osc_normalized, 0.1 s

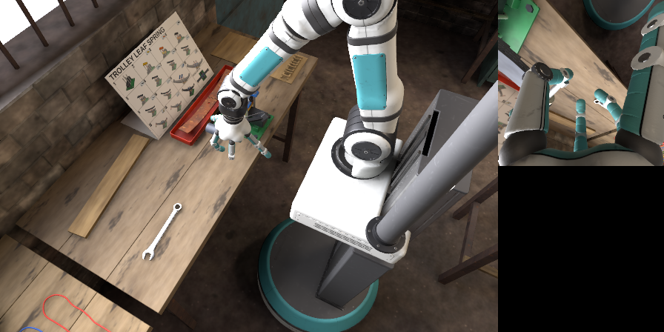R 426 42 1042, 7 -1 -100, 19 98 0, 50, tips 0 -34 146, 113 -37 129, 19 27 147, -19 27 147, -113 -36 129. Base. Camera 94 580 1923, 24 -47 -85, -89 -45 0

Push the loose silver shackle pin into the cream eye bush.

[0.017, 0.002, -0.004, 0.000, 0.000, 0.000, 0.36, 0.000, 0.000, 0.000, 0.000, 0.000, 0.000, 0.000, 0.000, 0.000, 0.000, 0.000, 0.000, 0.000, 0.000, 0.000, 0.000, 0.000, 0.000]
